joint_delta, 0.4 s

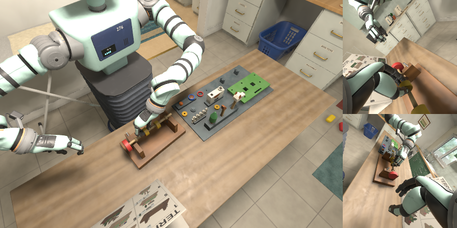R joints 7 88 19 111 138 -88 -4, 407 -378 187, 0 1 -100, 61 79 1, 32, tips 13 17 105, 20 62 105, 5 62 106. L joints 86 16 -56 76 109 -78 1, 471 -153 120, 0 -2 -100, 3 100 -2, 10, tips 12 -27 104, 19 -50 106, 5 -51 105. Torso joints 230. Base. Camera 767 -285 699, -40 37 -84, 69 73 -1

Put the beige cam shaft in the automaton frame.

R500500500500500500500501t500499500i501500500 L479493493497479515485490t502480492i498512495m500508496 B500500500
